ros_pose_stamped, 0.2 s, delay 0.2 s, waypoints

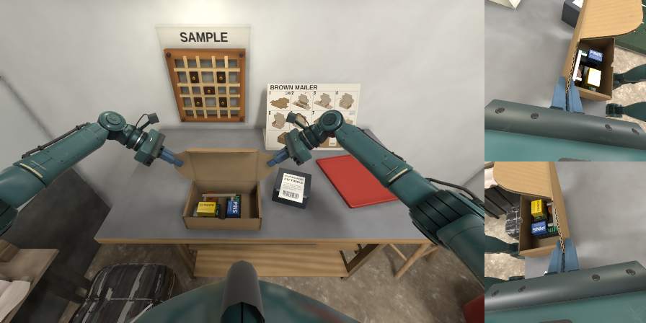R 567 -95 1013, -1 74 -67, 100 0 -1, 2. L 569 204 1012, 4 -74 -67, -100 -6 2, 2. Base. Head 0 42. Camera 113 0 1425, 74 0 -67, 0 -100 0
right_pose: {position: {x: 0.5669, y: -0.0945, z: 1.0135}, orientation: {x: -0.648, y: -0.644, z: -0.284, w: 0.291}}
right_gripper: {position: 0.0021}
left_pose: {position: {x: 0.5687, y: 0.2044, z: 1.0120}, orientation: {x: 0.668, y: -0.624, z: 0.290, w: 0.282}}
left_gripper: {position: 0.0021}
base: {forward: 0.0000, left: 0.0000, turn_left: 0.000}
head: {pan: -0.001, tilt: 0.734}

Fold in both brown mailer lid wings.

right_pose: {position: {x: 0.5477, y: -0.0900, z: 1.0128}, orientation: {x: -0.778, y: -0.483, z: -0.339, w: 0.215}}
right_gripper: {position: 0.0000}
left_pose: {position: {x: 0.5507, y: 0.1990, z: 1.0113}, orientation: {x: 0.791, y: -0.463, z: 0.341, w: 0.208}}
left_gripper: {position: 0.0000}
base: {forward: 0.0001, left: 0.0000, turn_left: 0.000}
head: {pan: 0.009, tilt: 0.733}
